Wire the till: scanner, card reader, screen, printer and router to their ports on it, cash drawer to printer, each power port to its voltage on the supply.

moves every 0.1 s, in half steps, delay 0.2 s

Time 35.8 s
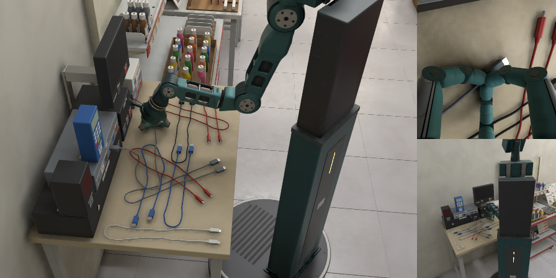C543 R453804594491589545576477561000t500491636i505503633m491505636e537755574

R518474497t500516488i485491487m520488482
R518468497t500514489i487493489m518490484
R514474499t500514489
R507486501
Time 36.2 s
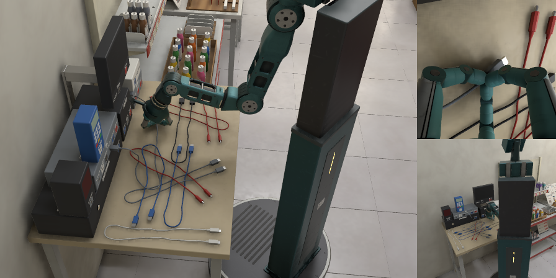C543 R456800593491589545576477561000t500491637i505503634m492505637e539756574

hold
hold
hold
hold
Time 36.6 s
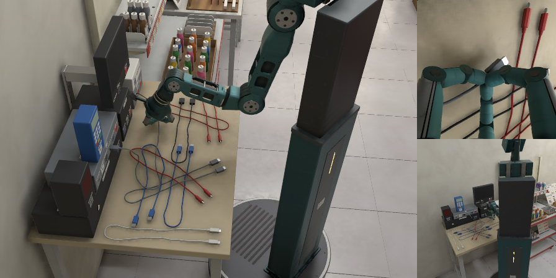C543 R458797593491589545576477561000t500491637i505503634m492505637e540756574

hold
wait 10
R507498495502488499500
R512494491504472499500
R513492490504460499500
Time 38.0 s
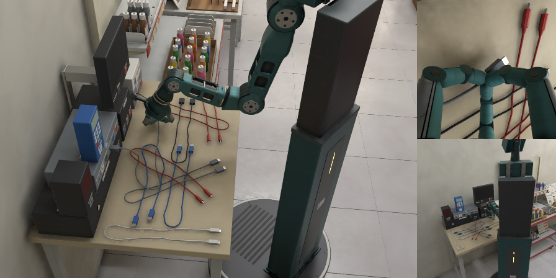C543 R458797593491589545576477561000t500491637i505503634m492505637e540756574

R509490490504452499500t500515488i486492487m519489482
R500488489504444499500t500515489i487492488m518490483
R494488490504440499500t500515488i486492487m519489482
R487490490504438500500t500517486i484491484m521488479
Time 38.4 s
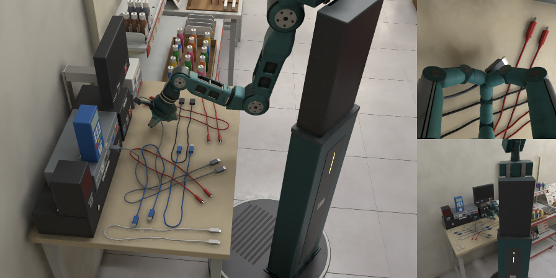C543 R459795591478588543554474580000t500491637i505503634m492505637e544757574

R481492490503436501500t500519484i482489481m523487476
R477494492501436504500i481489481m524486475
R475498493500440504500
R475506493500444504500
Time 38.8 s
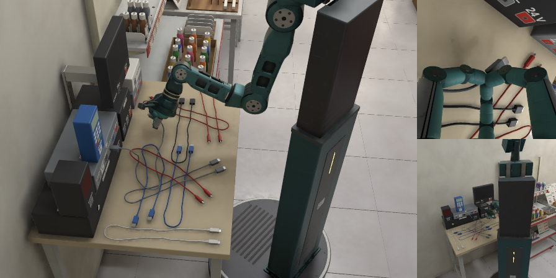C543 R456793589461587531514472595000t500491637i505503634m492505637e544757575

R474512495499450503500t500520483i481489480
R473514496497460503500t500518485i482490482m523487477
R470514499496470501500t500515488i486492487m519489482
R466510501498484501500i486492488m519489483
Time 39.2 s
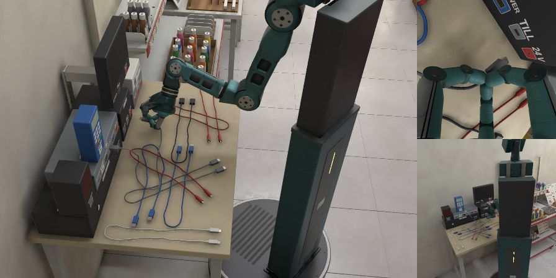C543 R450795587450585513478472594000t500491637i505503634m492505637e538755578

R465504503
R475500502
hold
hold
